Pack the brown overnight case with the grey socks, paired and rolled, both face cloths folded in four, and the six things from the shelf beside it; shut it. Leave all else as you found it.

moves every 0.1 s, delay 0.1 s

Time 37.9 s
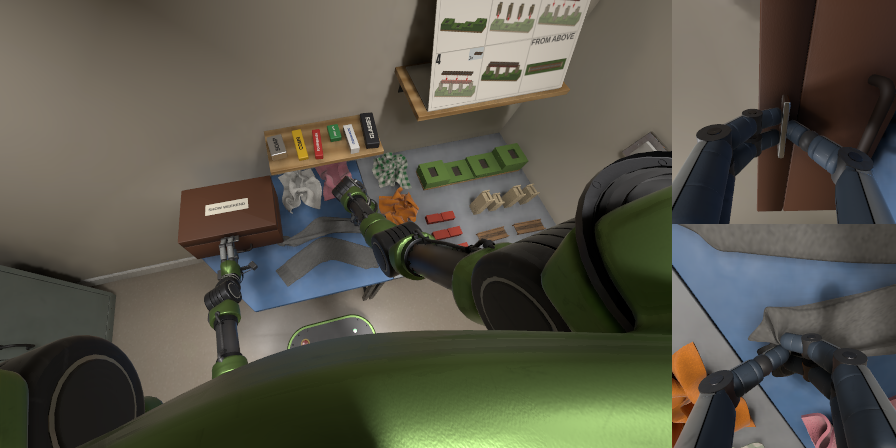C566 R526748364500600500401500513000t500496641i512505644m488505644e535644300 L409722334477515596504599485000t500508643i512491645m488491645e451652214

R507499502
R507499502
R507499502
R507499502
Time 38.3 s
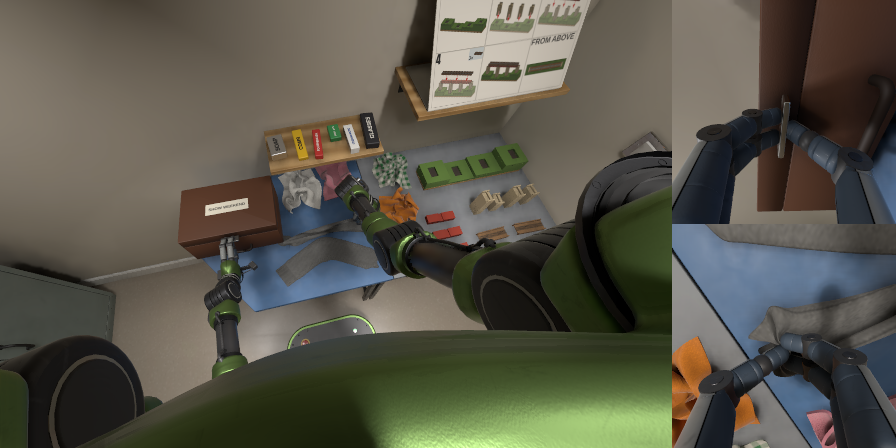C566 R528748365500600500401500513000t500496641i512505644m488505644e535644300 L409722334477515596504599485000t500508643i512491645m488491645e451652214

hold
hold
hold
hold
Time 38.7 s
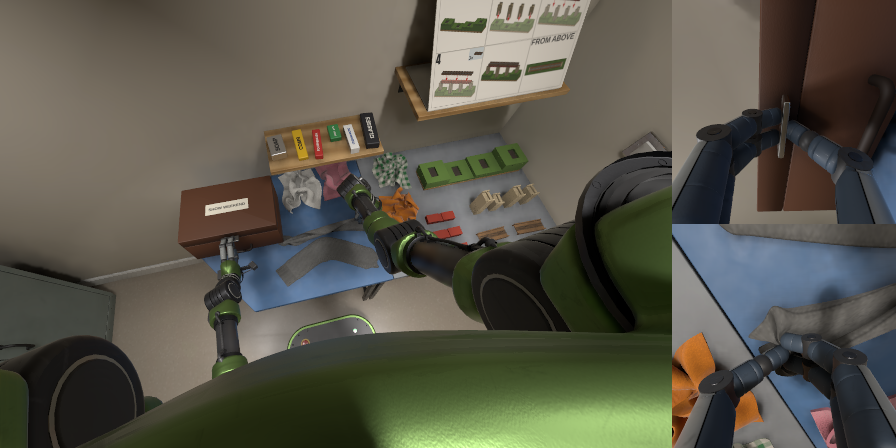C566 R529748366500600500401500513000t500496641i512505644m488505644e536644301 L409722334477515596504599485000t500508643i512491645m488491645e451652214

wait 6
R502499499
R503498498
R505498498
R506498497
R507498497
R508497496
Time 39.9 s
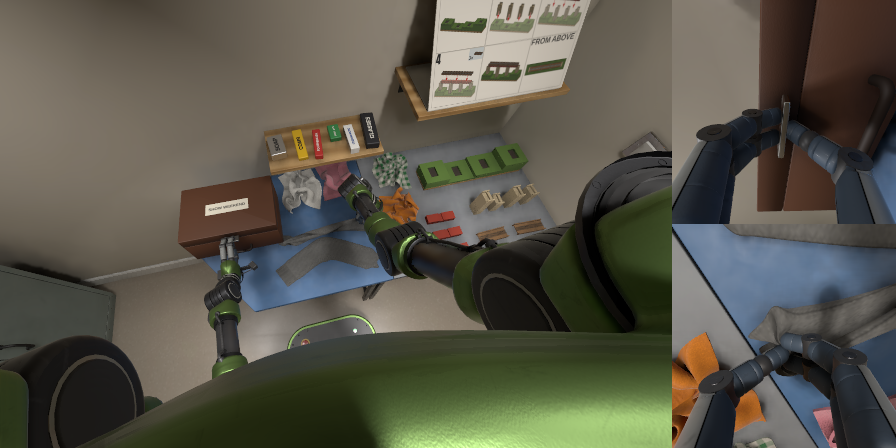C566 R531748366500600500401500513000t500496641i512506644m488505644e536644300 L409722334477515596504599485000t500508643i512491645m488491645e451652214

R508497496i500484492
R508497496
R508498496
R508497497
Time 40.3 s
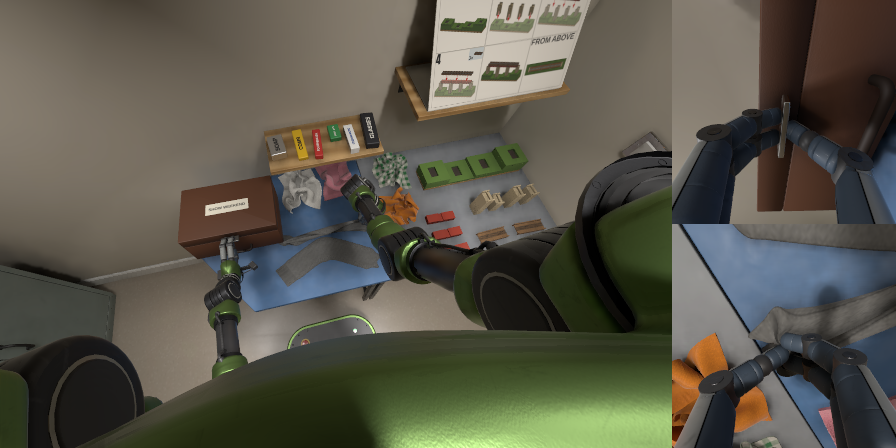C566 R533747365500600500401500513000t500496641i512505644m488505644e538646297 L409722334477515596504599485000t500508643i512491645m488491645e451652214

R508498496
R508498496
R508498496
R508497497
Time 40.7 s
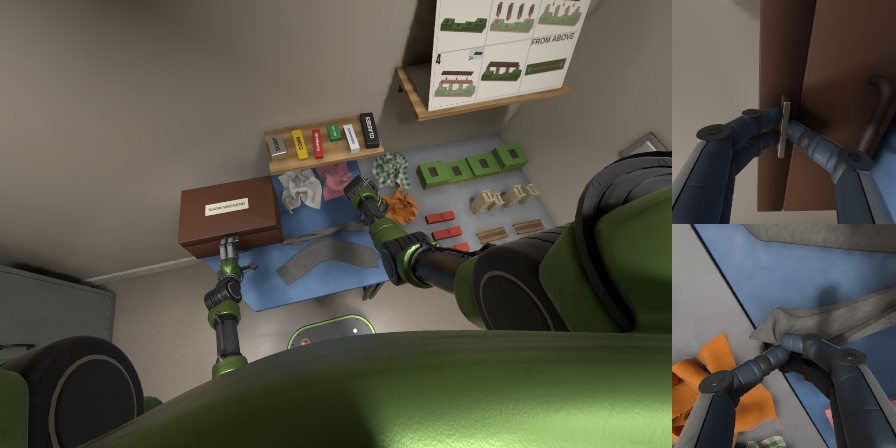C566 R535747364500600500401500513000t500496641i512506644m488506644e539647295 L409722334477515596504599485000t500508643i512491645m488491645e451652214

R508497497
R508498496
R508498496
R508498496
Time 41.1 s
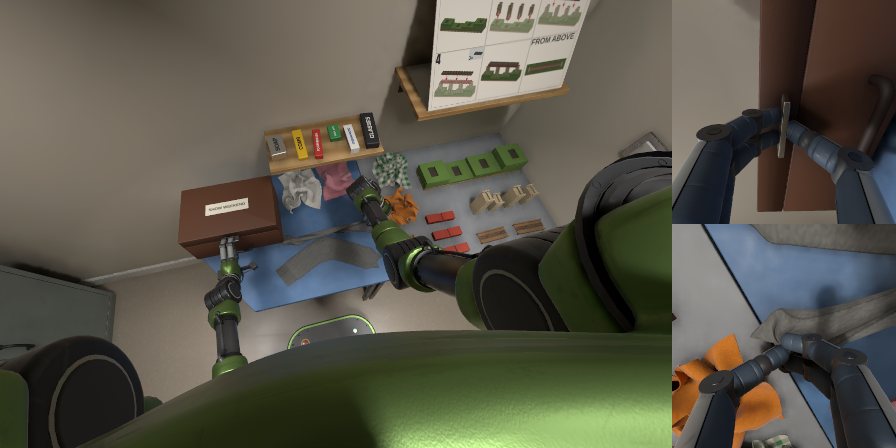C566 R537746363500600500401500513000t500496641i512506644m488506644e541648293 L409722334477515596504599485000t500508643i512491645m488491645e451652214

R508497497
R508497497
R509498496m500484492
R509498496
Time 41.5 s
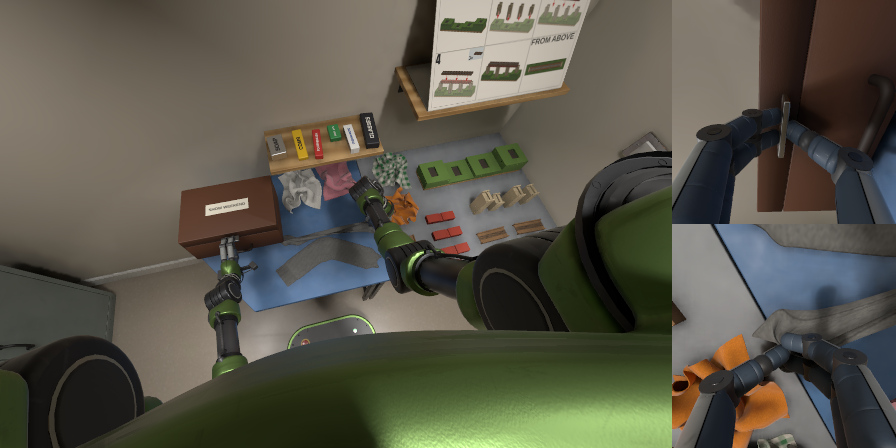C566 R539746362500600500401500513000t500496641i512506644m488506644e542649291 L409722334477515596504599485000t500508643i512491645m488491645e451652214

R509498497
R509497497501500500500
R509497497
R509497496
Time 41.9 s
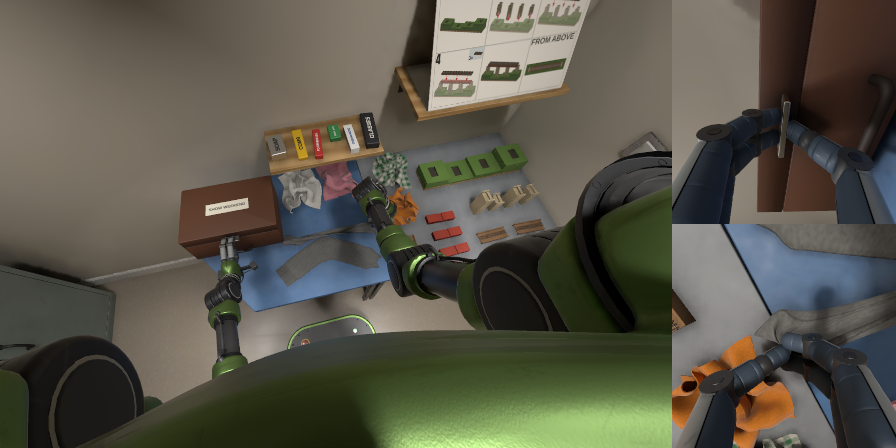C566 R541745361500600500401500513000t500497641i512506644m488506644e543650289 L409722334477515596504599485000t500508643i512491645m488491645e451652214

R500499499500500500500 L501498499
R498500501
hold
hold
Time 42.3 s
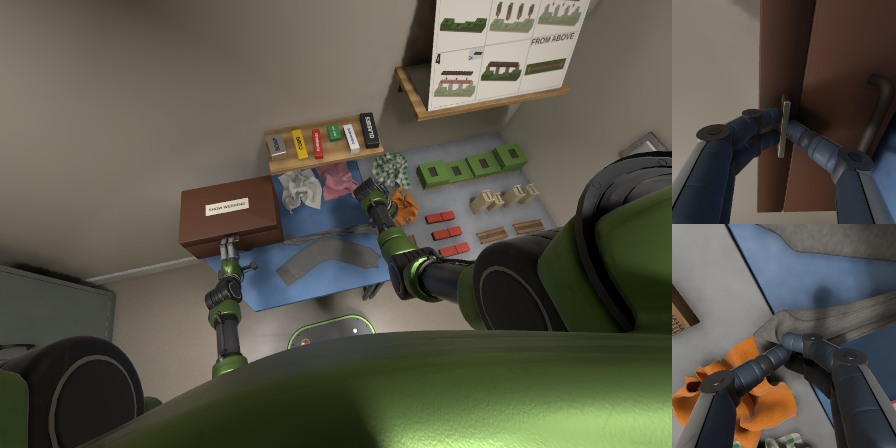C566 R542745361499600500401499513000t500497641i512506645m488506644e543650288 L409722334477515596504599485000t500508643i512491645m488491645e451652214

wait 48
R502500498
R503499497 L499496499499500500500
R503499495 L498495500
R503499493 L498494501498500500500t500479488i500515493m500518491
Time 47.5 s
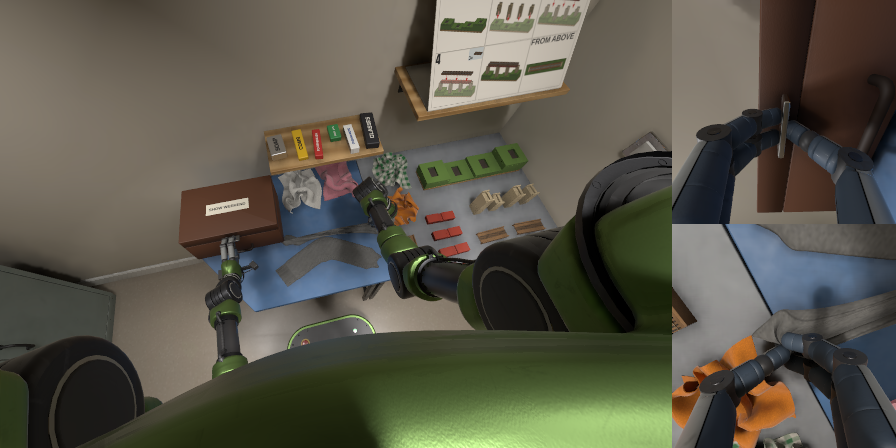C566 R542745361499600500401499513000t500497641i512506645m488506644e543650288 L410722334477516596504599485000t500508643i512491645m488491645e451652214

R503499492 L498493501498500499500
R502498492 L497492501497500499500
R502498492500500499500 L497493501
R502499492 L497493502498499500500
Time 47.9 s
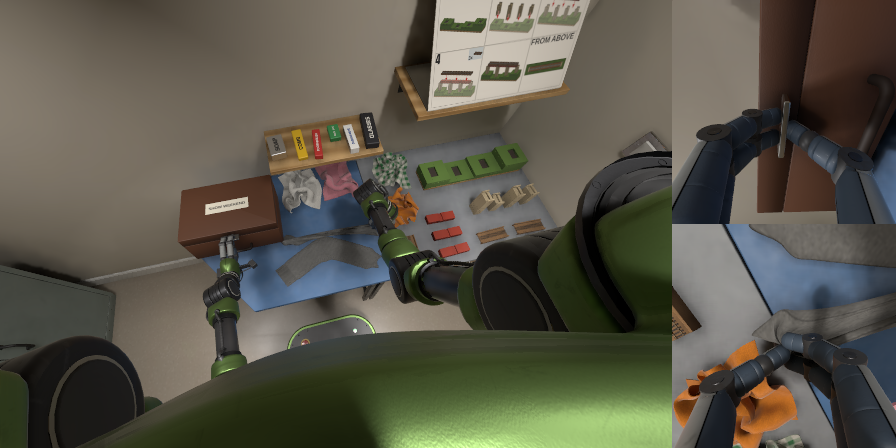C566 R542745359499600500401499513000t500497641i512506645m488506644e544651286 L409720335477518596504598482000t500508643i512491645m488491645e451652214

R503499492 L498493502498499500500
R503499492 L498493502497499499500
R503499491 L498492503497500499500
R502499491 L497492503497500499500
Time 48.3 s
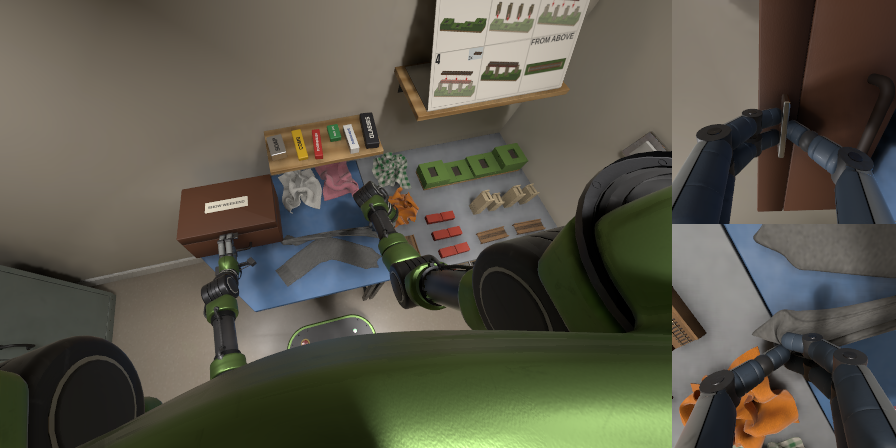C566 R542745357500600500401500513000t500497641i512506645m488506644e544651283 L409719335477521595505598479000t500508643i512491645m488491645e451652214

R502499491 L498493503
R502499492 L498493502498500500500
R503499492500499499500 L498493502498500500500
R503499492 L498493503498500499500
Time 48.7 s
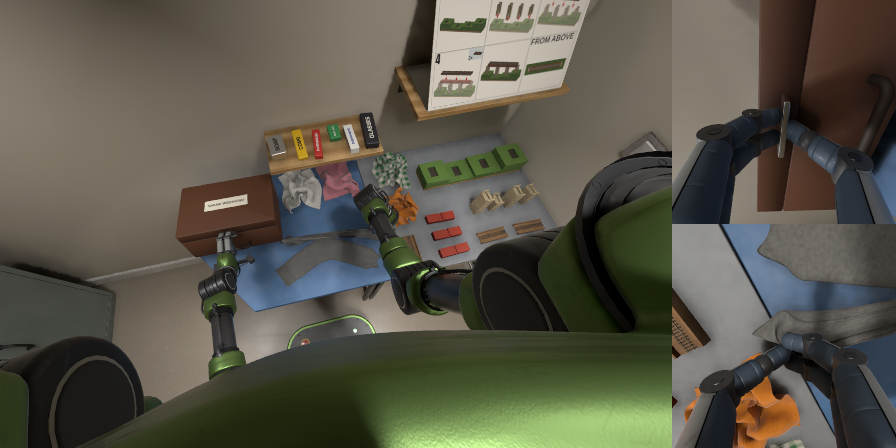C566 R542744354500600500401500513000t500497641i512506645m488506644e545652280 L408717337477524594505597476000t500508643i512491645m488491645e451652215

R503499492 L498493503498499499500
R502499492 L498493503498499499500
R502500491 L498493503497500500500
R502500491 L498493503
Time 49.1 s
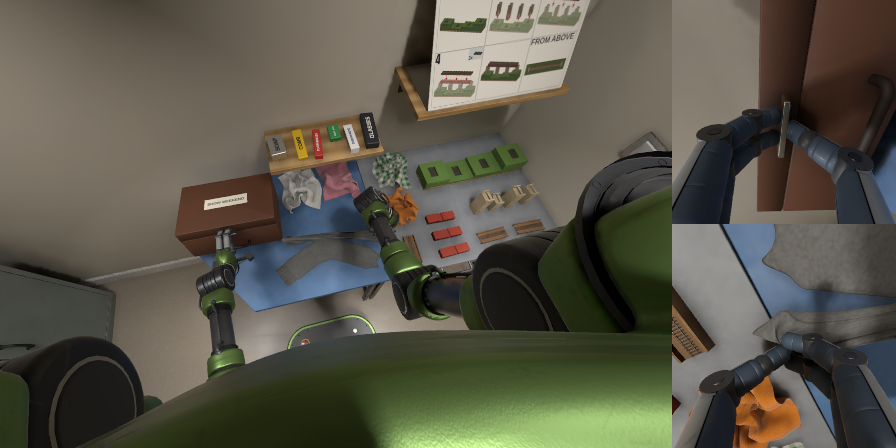C566 R542744352500600500401500512000t500497641i512506645m488506644e545653278 L408716338477527594506596474000t500508643i512491645m488491645e450652216

R502500491 L498493503498500499500
R502499491 L498493503498499499500
R502499491 L497493503498499499500
R502499491 L497493503498500500500
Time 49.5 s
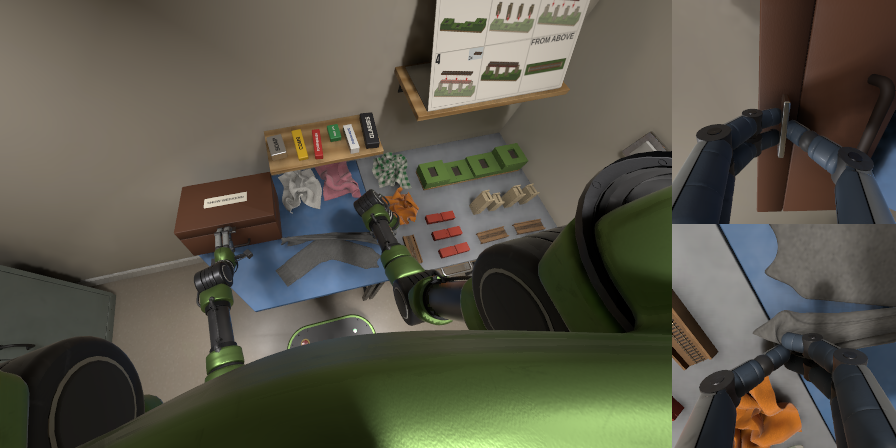C566 R542744349500600500401500512000t500497641i512506645m488506644e546653275 L408714339478530593507595471000t500508643i512491645m488491645e450653216

R502500491 L498493502498500500500
R502500491 L498493503498500500500
R502500491 L498493503498499499500
R502499491 L498493503498499499500
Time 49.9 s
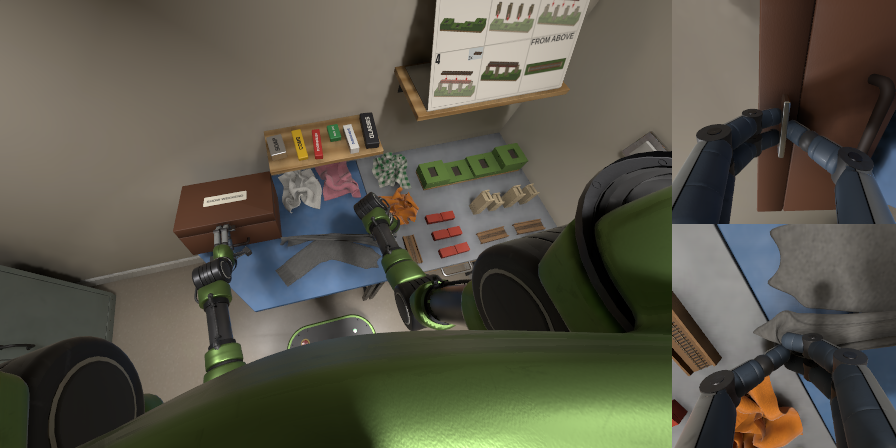C566 R542744347500600500401500512000t500497641i512506645m488506644e546654272 L407713340478532592507595469000t500508643i512491645m488491645e449653217

R502500491 L498494502498500499500
R502500491 L498494502498500500500
R502500491 L498494502498500500500
R502499491 L498494502498500500500
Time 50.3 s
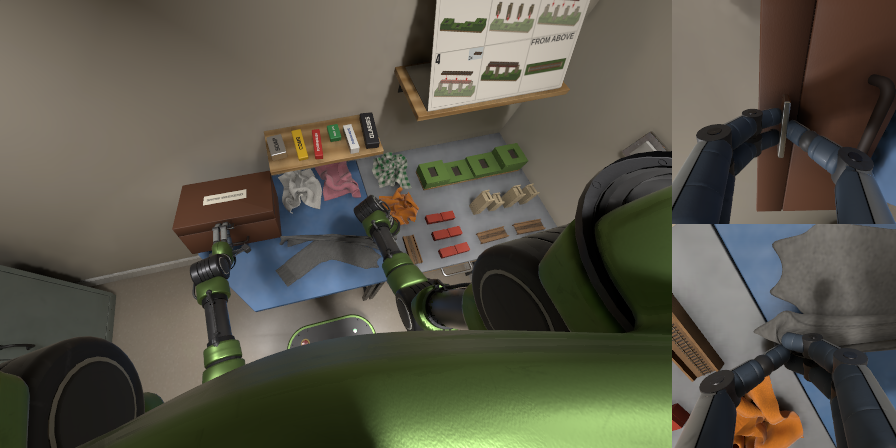C566 R542744344500600500401500512000t500497641i512507645m488506644e547654270 L407711341478535591508594466000t500508643i512491645m488491645e449653218

R502500491 L498494503
R501500490 L498493503498500499500
R501500490 L498493503
R501500491 L497493503498499500500
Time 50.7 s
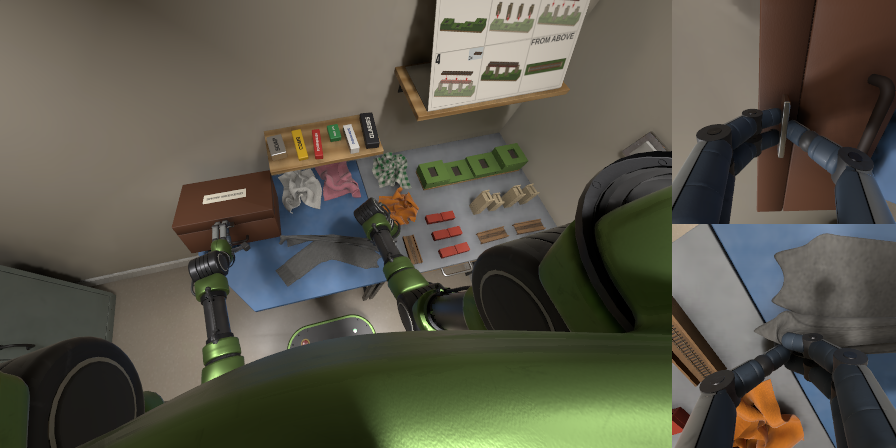C566 R542744342500600500401500512000t500497641i512507645m488506644e548654268 L407710342479537590508593464000t500508643i512491645m488491645e448653220

R501500491 L498494502498499500500
R501500491 L498494502
R501500491 L498495502498500499500
R502500492 L498495502
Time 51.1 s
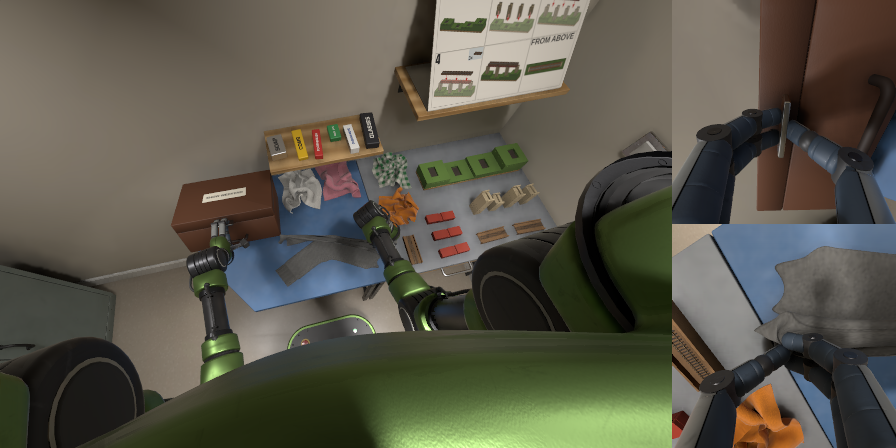C566 R542744339500600500401500512000t500497641i512507645m488506644e548654265 L407709343478539589509592462000t500508643i512491645m488491645e448653221

R502500494
hold
hold
hold
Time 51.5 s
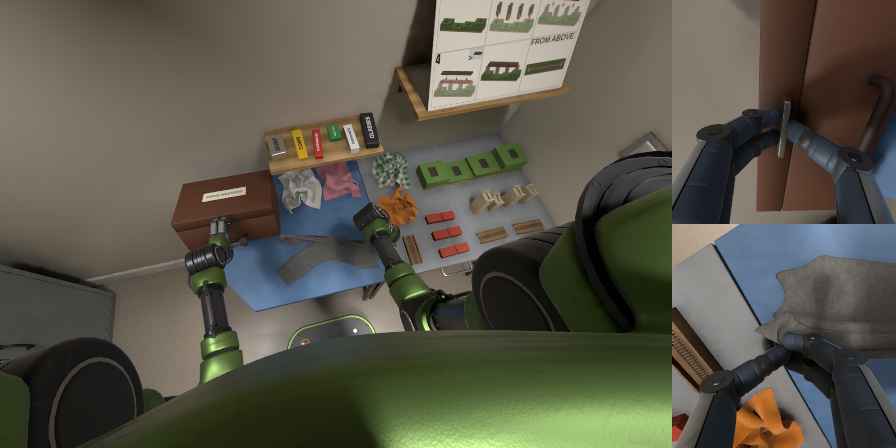C566 R542744338500600500401500512000t500497641i512507645m488506644e549654264 L407708344479541589510591461000t500508643i512491645m488491645e447654222

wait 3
Re500503499 Le500503501
R502499498e501507497 L499496500e500507500
Re502512495 Le500512499
Re502516494 Le500516499
Re502520493 Le501520499
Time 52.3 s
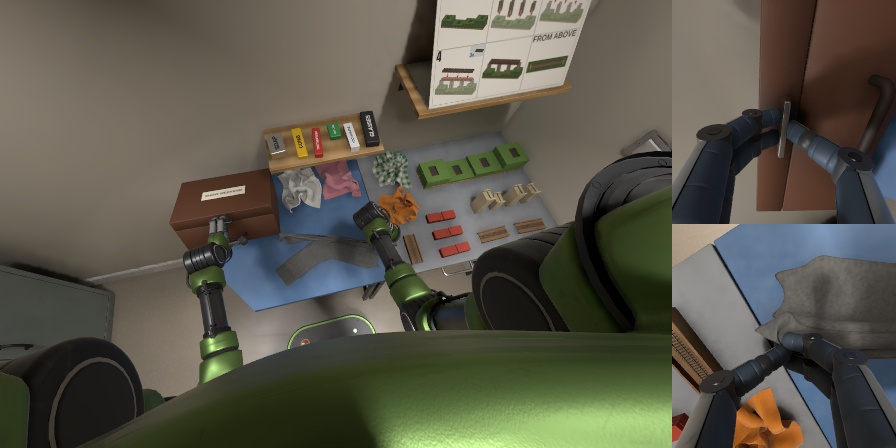C565 R541735342500600500401500512000t500497641i512507645m488506644e549648267 L407700348479541589510591461000t500508643i512491645m488491645e448647226

Re502523493 Le501522499
Re502525493 Le501524499
Re502525494 Le500525500
Re502525494 L499497499e500525500
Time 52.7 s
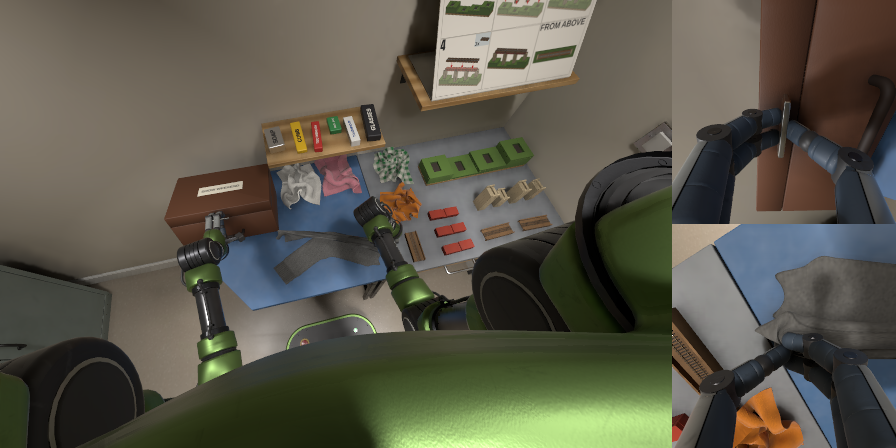C565 R544734337500600500401500514000t500497641i512507645m488506644e551654260 L409698346480541589509591460000t500508643i512491645m488491645e448653222

R503500498e502525495 Le500525501
Re501523496 Le500523501
Re501520497 Le500520502
Re501516498 L499498499e499516502
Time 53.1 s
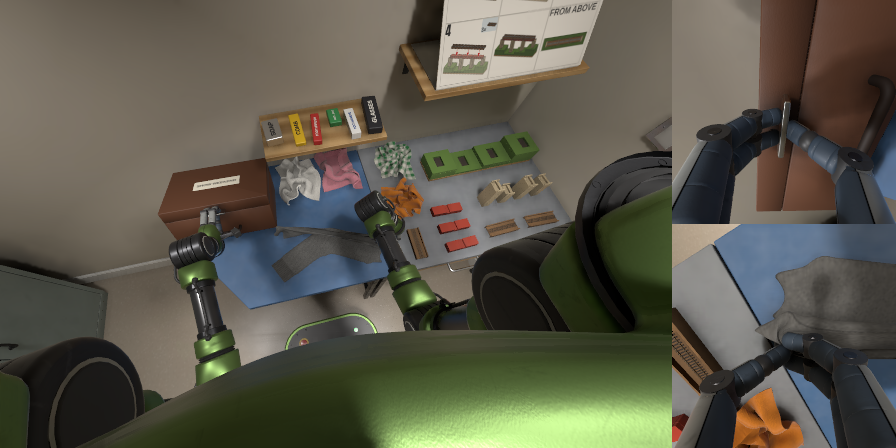C566 R541727336500600500401500513000t500497641i512507645m488506644e549655257 L406691343480541589509591460000t500508643i512491645m488491645e446654220

Le499512502
R503501498
hold
hold
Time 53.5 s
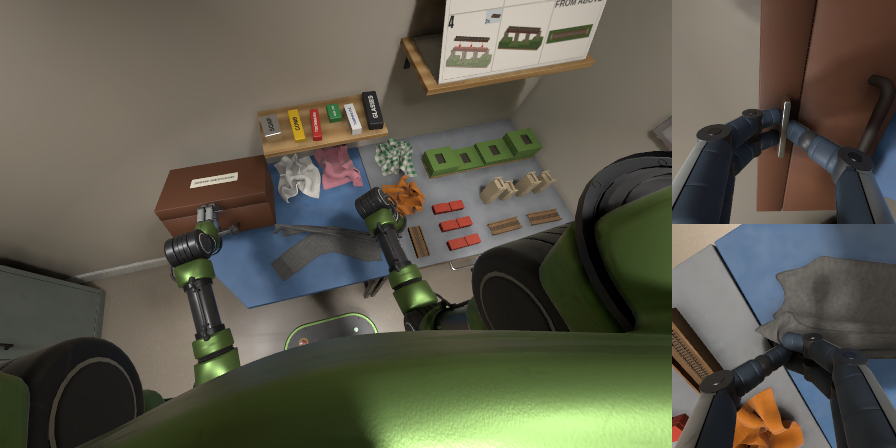C566 R543726339500600500401500512000t500497641i512507645m488506644e553659259 L408691344479541589510591461000t500508643i512491645m488491645e450658221

hold
R501500504
R500500509
R498499517500499499500
R496500523
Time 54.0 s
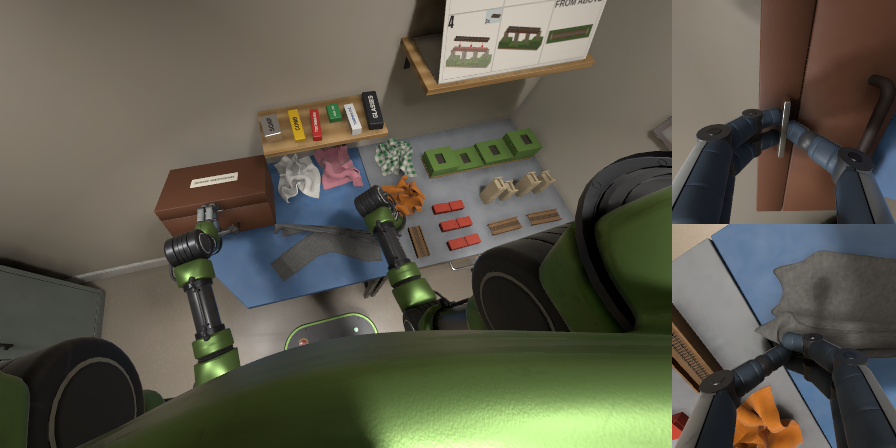C566 R543726341500600500401500512000t500497641i512507645m488506644e552659261 L408690345479541589510591461000t500508643i512491645m488491645e450658222

R495500527500498500500
R494500530500498500500
R494499531500498500500
R493499532500498499500
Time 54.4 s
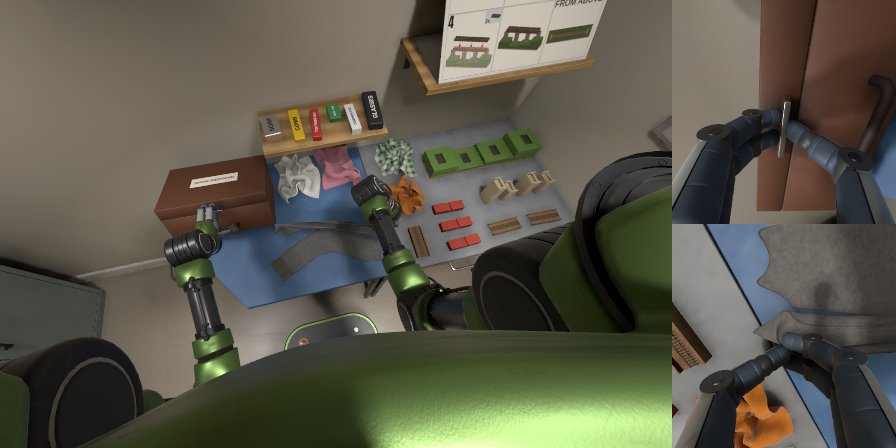C566 R541726350500600500400500510000t500497641i512507645m488506644e550659269 L408690345479540589510591461000t500508643i512491645m488491645e450658221

R493499532500497499500
R492500532500496500500
R489501533501495500500
R486502533501495500500
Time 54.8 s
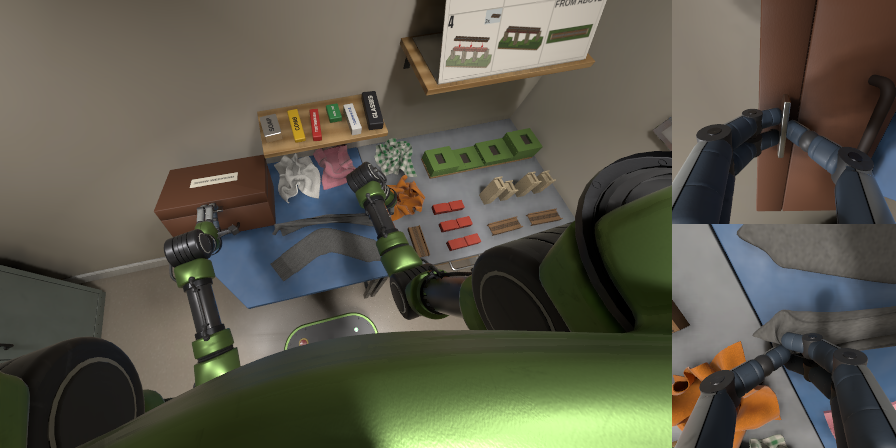C566 R538726361500600499400500506000t500497641i512506645m488506644e546657279 L408690344479540589510591461000t500508643i512491645m488491645e450658221

R483502531501494500500
R481503527500494500500
R480505521500494500500
R479508514500495500500
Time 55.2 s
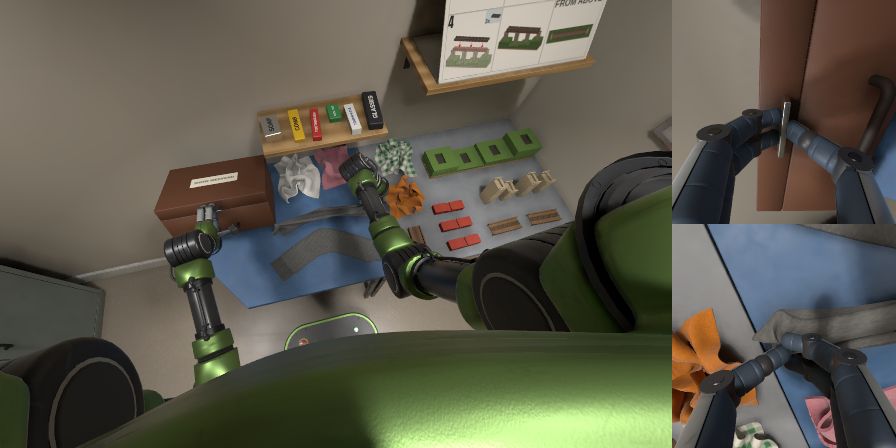C566 R532727371501600500400501500000t500497641i512506645m488506644e542654290 L408690344478540589510591461000t500508643i512491645m488491645e450658221

R478512507500496500500
R477514503500497500500
R479514500501497500500
R483511498
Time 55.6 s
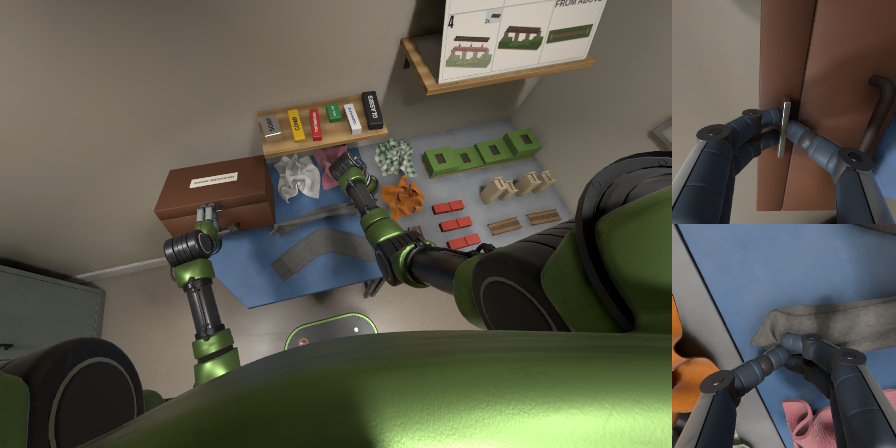C566 R524731374501600499400501495000t500497641i512506644m488506644e538651296 L408690344478540589510591461000t500508643i512491645m488491645e450658221

R489507498
hold
hold
hold
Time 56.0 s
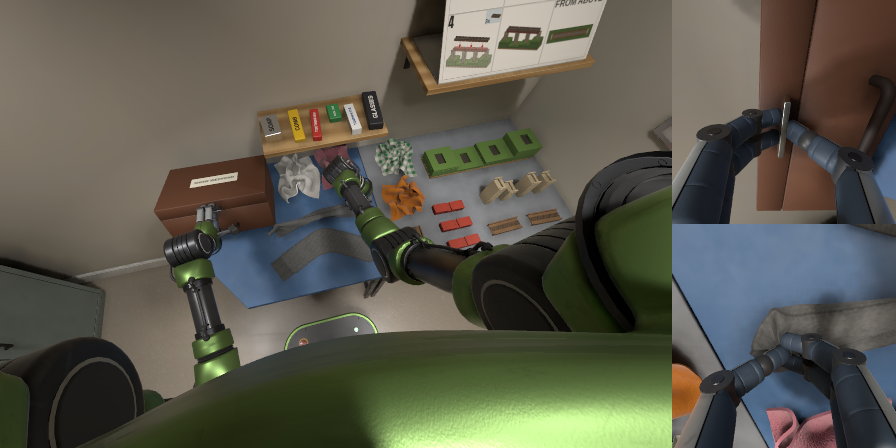C566 R521734374501600500400501494000t500497641i512505644m488506644e536650298 L408690344478540589510591461000t500508643i512491645m488491645e450658221

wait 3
Rt500515491i500486493m500486493
Rt500506497i500494497m500493497
Rt500493503i500505501m500504501
R500499499500499501500t500488504i500508502m500508502
Rt500484504i500512502m500512502
Rt500489503i500509502
R499499499t500492501i500507501m500507501
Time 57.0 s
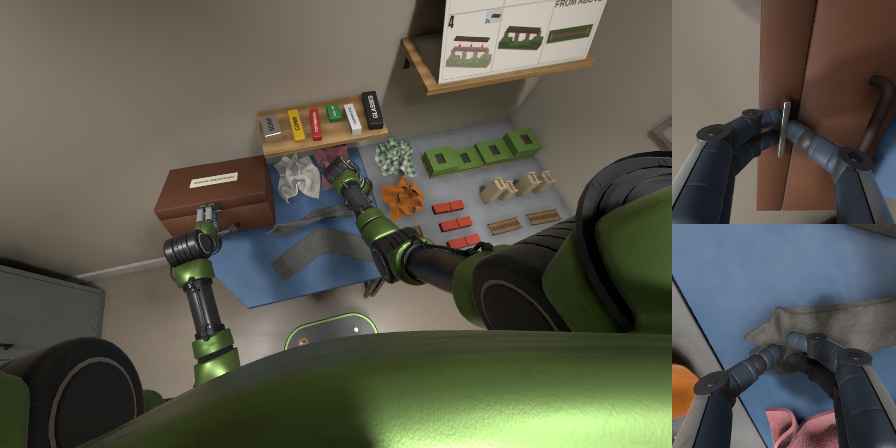C566 R521734374500600500400500493008t500487645i512512646m488512646e536650297 L408690344478540589510591461000t500508643i512491645m488491645e450658221

Rt500497500
R499498499500501500500t500496500i500505500m500505500
R499497498500502500500m500504500
R498495497500504500500t500495500i500505500m500505500
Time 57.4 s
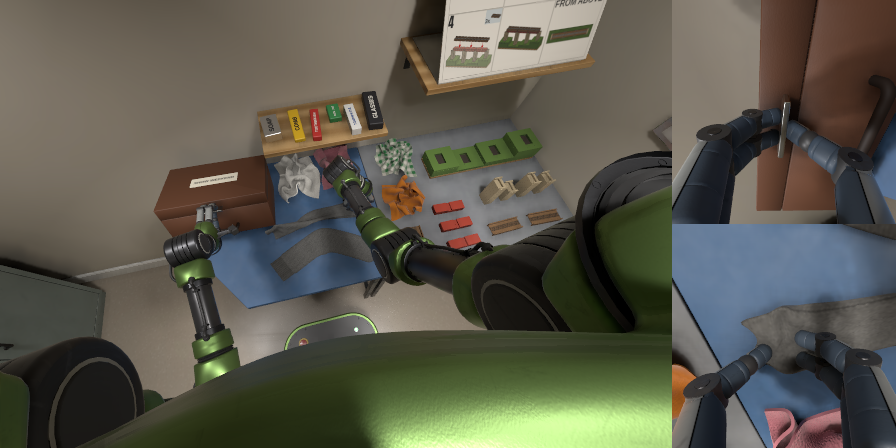C566 R520734374500600500400500493023t500479646i512519647m488519647e536650297 L408690344478540589510591461000t500508643i512491645m488491645e450658221

R496491495500506500500
R494486494500507500500t500495500i500505500m500505500
R493482492500507500500t500496500
R492479491500507500500t500495500i500505500m500505500
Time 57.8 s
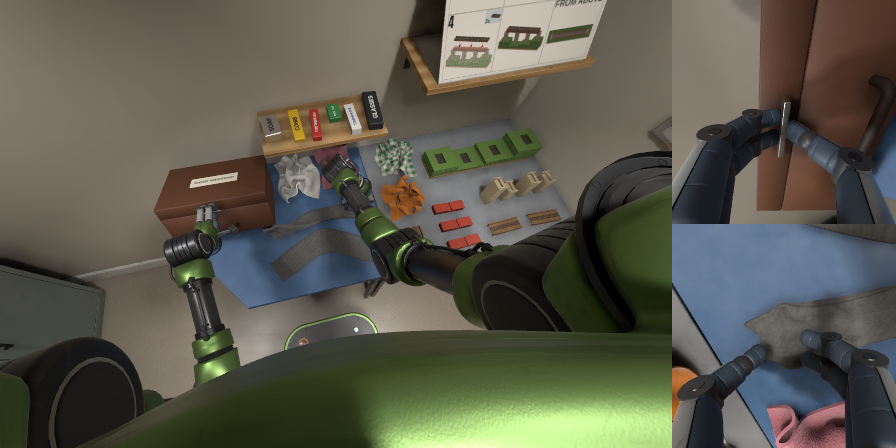C566 R519731373500600500400500499033t500475646i512524647m488524647e536650297 L408690344478540589510591461000t500508643i512491645m488491645e450658221

R491478490500507500500
R492479490499506500500t500497500i500504500m500504500
R493482492499505500500t500498500
R495487494 Li500514494m500519490
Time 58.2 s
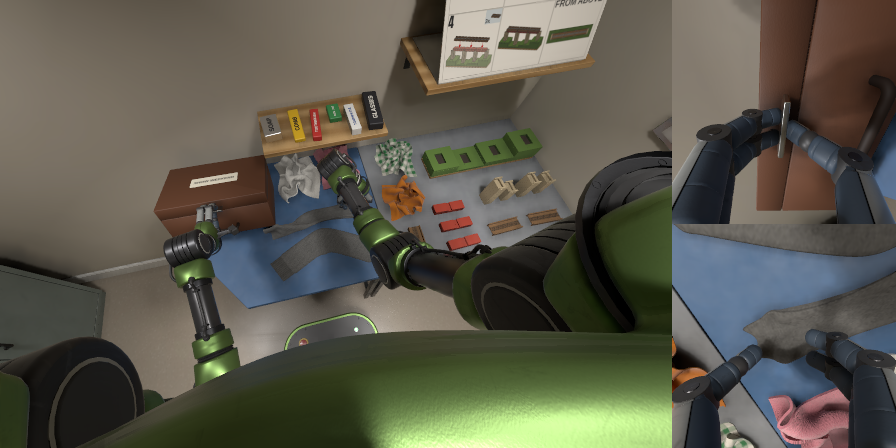C566 R516724370500600500400500507042t500470646i512529647m488529647e536651295 L408690344478540589510591461000t500508643i512491645m488491645e450658221

R497492496500502500500
hold
hold
hold
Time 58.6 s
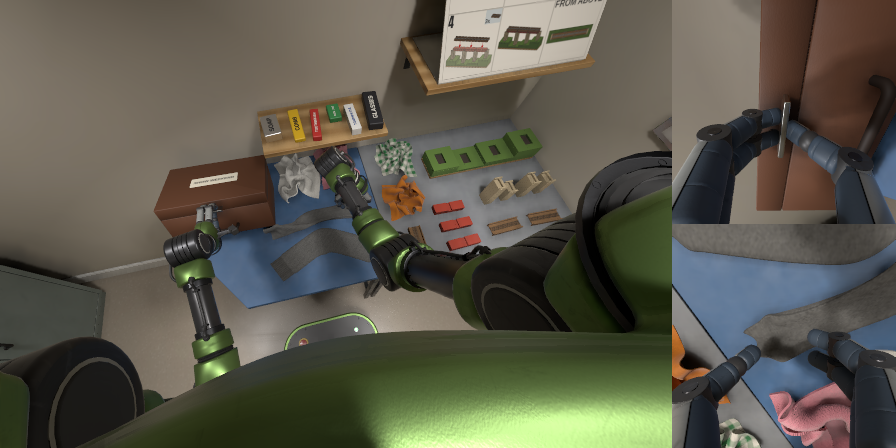C566 R515721369500600500401500510045t500469646i512531647m488531647e536651294 L408690344478540589510591461000t500508643i512491645m488491645e450658221

R498499498500502502500
R495497497499505505500
R491495495499508508500
R488494493499510511500
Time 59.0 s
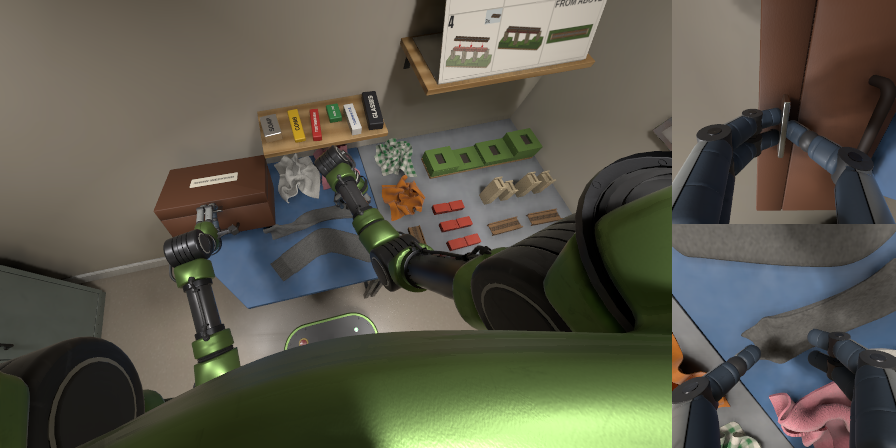C566 R514721368497600499401497514045t500469646i512531647m488531647e536651294 L408690344478540589510591461000t500508643i512491645m488491645e450658221

R486493491499512513500
R484493490498514514500
R483493490498514514500
R482494490498514514500
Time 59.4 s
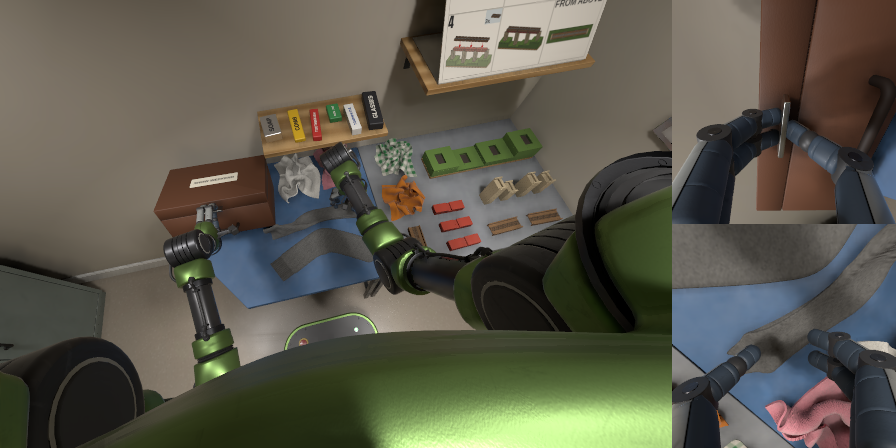C566 R509719365482598499406483528045t500469646i512531647m488531647e537652292 L408690344478540589510591461000t500508643i512491645m488491645e450658221

R481494490498514515500
R481495490498515515500
R480496490498515515500
R480497491498515514500
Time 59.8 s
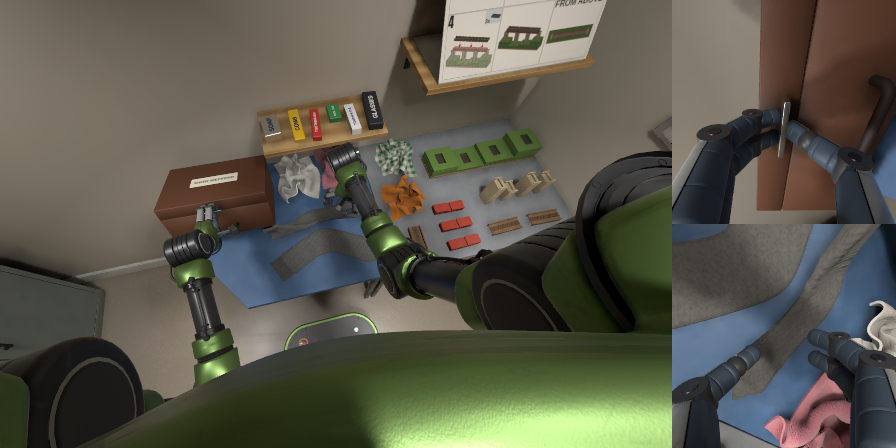C566 R502717362465594502416468544045t500469646i512531647m488531647e540653290 L408690344478540589510591461000t500508643i512491645m488491645e450658221

R479497491497514514500
R479499491496515512500
R478499491493515510500
R477499492491515508500
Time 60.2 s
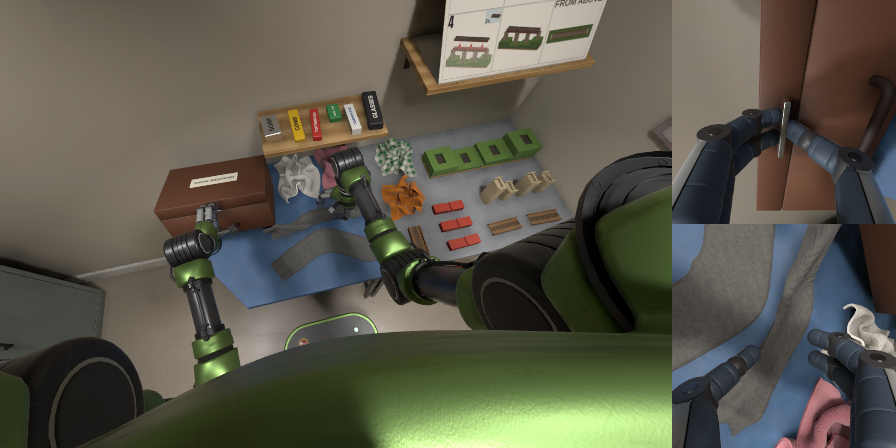C566 R494716360452588506431458559045t500469646i512531647m488531647e541655287 L408690344478540589510591461000t500508643i512491645m488491645e450658221

R476499492489515507500
R476500492488516507500
R476500491488516507500
R476500491488516507500
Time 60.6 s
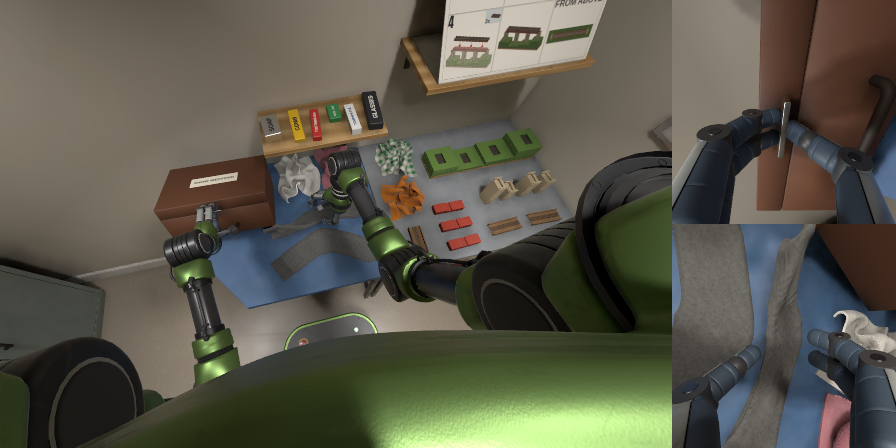C566 R486716357446584504447462576045t500469646i512531647m488531647e540654289 L408690344478540589510591461000t500508643i512491645m488491645e450658221

R475500491489515507500
R474500492489515507500
R474501492489515506500
R474501492488516506500
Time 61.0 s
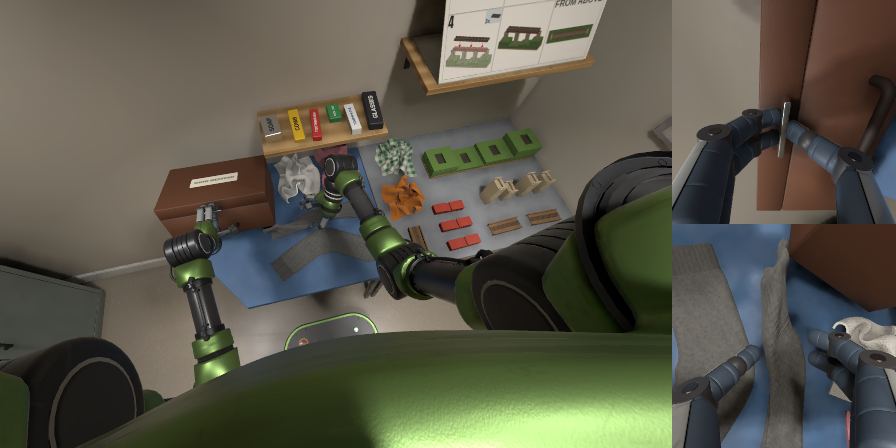C566 R477717354440580504465470589045t500469646i512531647m488531647e539653290 L408690344478540589510591461000t500508643i512491645m488491645e450658221

R475501491489515506500
R476501492490514506500
R480501493492512505500
R485501495493509504500
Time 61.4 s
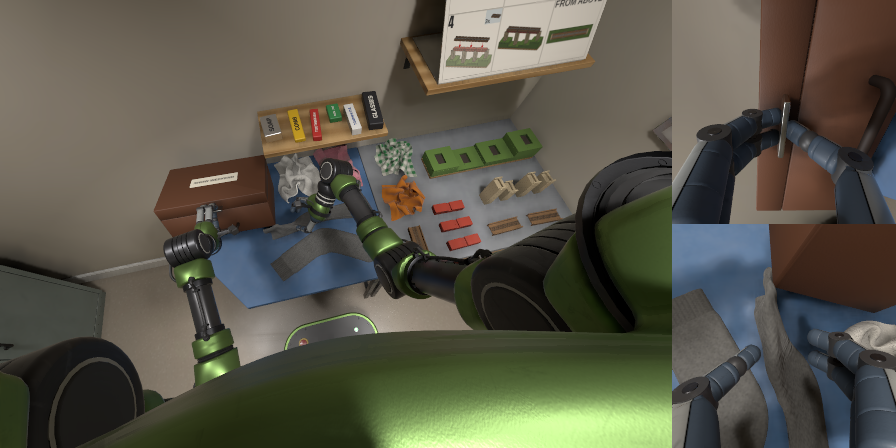C566 R468717352436577504483480596045t500469646i512531647m488531647e538653290 L408690344478540589510591461000t500508643i512491645m488491645e450658221

R491501497496505503500
R496500498
hold
hold
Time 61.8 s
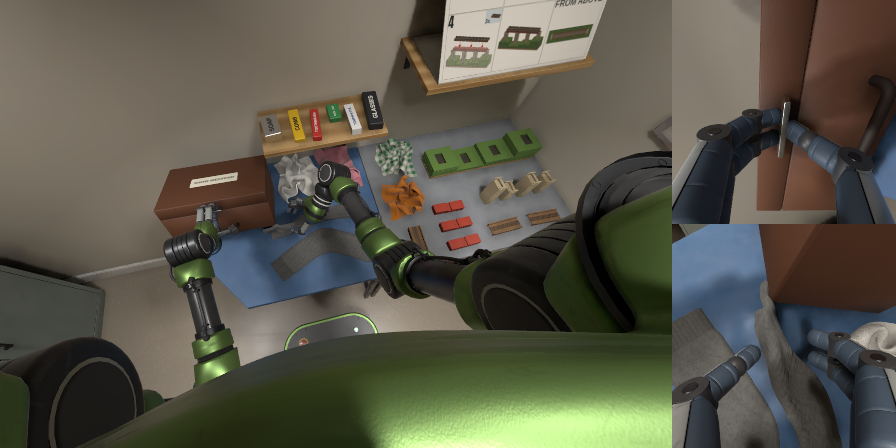C566 R465718351434575505489484598045t500469646i512531647m488531647e537653290 L408690344478540589510591461000t500508643i512491645m488491645e450658221

hold
R498502498
R495504497t500501500i500499500m500499500
R491508496
R488510496t500502499i500498499
R487512495t500501500m500499500
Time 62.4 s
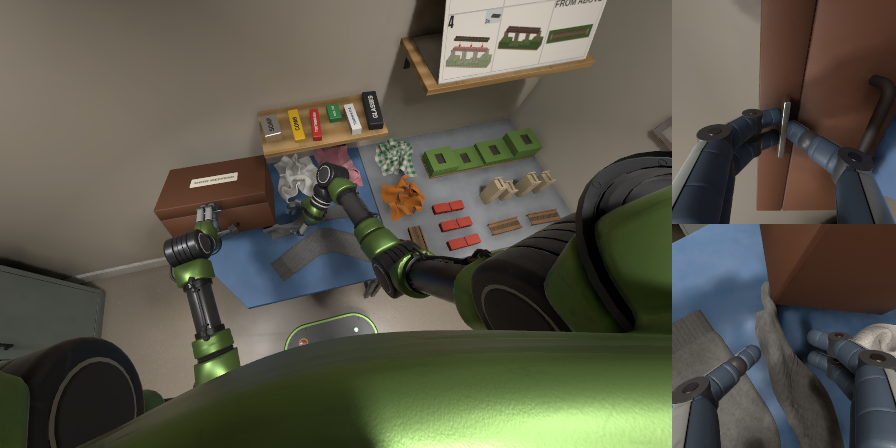C566 R463719351434575505489484598044t500469646i512530647m488530647e537653291 L408690344478540589510591461000t500508643i512491645m488491645e450658221

R486512495t500501500
R487511495m500499500
R489509495
R492507496t500504499i500497500m500496499
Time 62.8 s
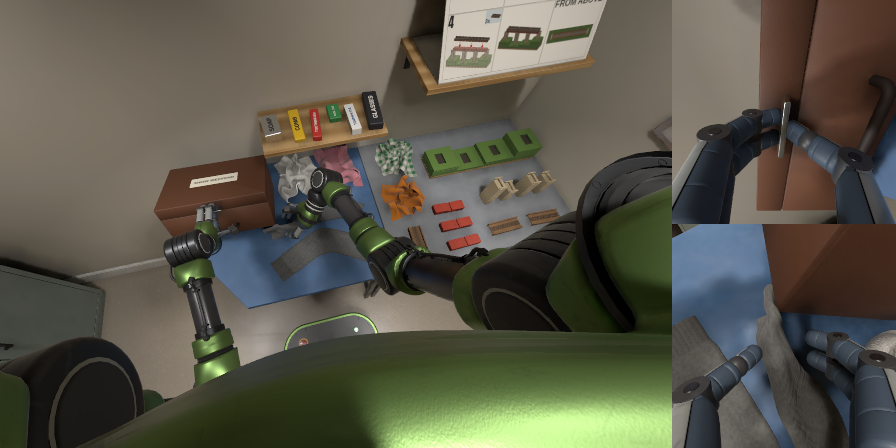C566 R458723349434575505489484598042t500470646i512529646m488529647e534652292 L408690344478540589510591461000t500508643i512491645m488491645e450658221

R495505497t500501500i500501501m500499500
R498502499501501500500i500499500m500499500
hold
hold
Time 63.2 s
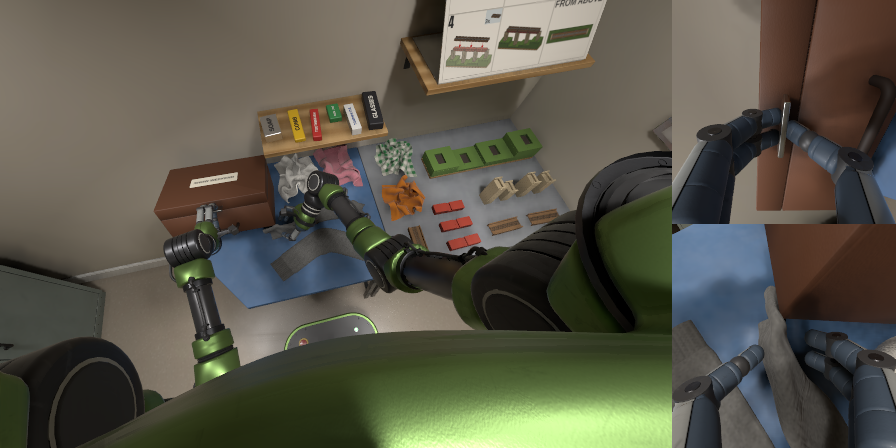C566 R456726349434575505490484598039t500472645i512528647m488528647e533651293 L408690344478540589510591461000t500508643i512491645m488491645e450658221

R500499499500500500500t500502500i500497500m500497500
Rt500505499m500496499
Rt500502500m500498500
Rt500506498i500496499m500495499
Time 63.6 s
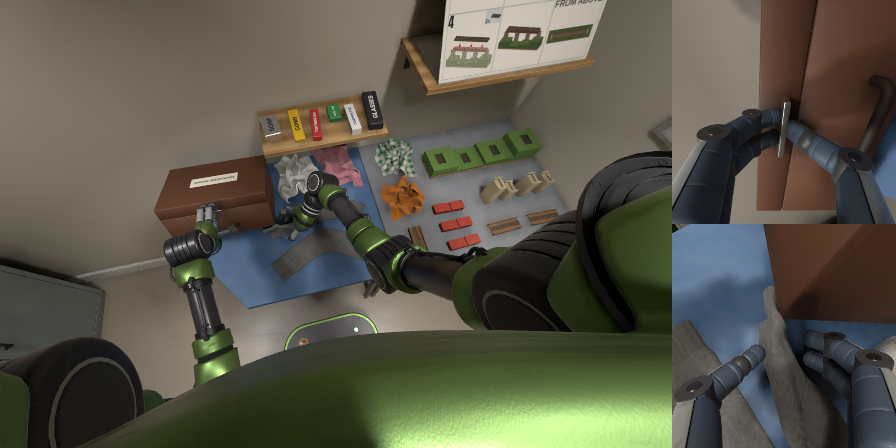C566 R456726349434575506490484598034t500474645i512525646m488525646e533651293 L408690344478540589510591461000t500508643i512491645m488491645e450658221

Rt500502500i500497500m500497500
Rt500505499i500496499m500497499
Rt500500501i500499500m500499500
Rt500505499i500496499m500496499
Rt500501501i500499501m500499501
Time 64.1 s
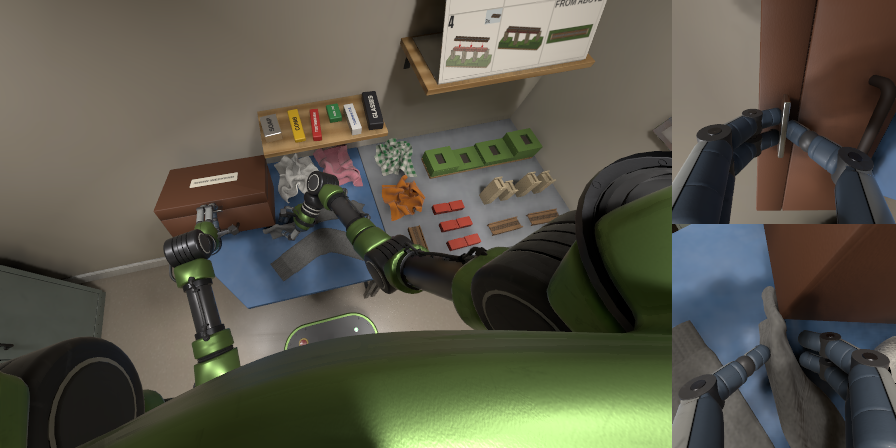C566 R456726349434575506490484598026t500478644i512522646m488522646e533651293 L408690344478540589510591461000t500508643i512491645m488491645e450658221

Rt500504499i500497500m500498500
Rt500511496i500491498m500491498
Rt500502500i500498500m500498500
Rt500507498i500495498m500494498
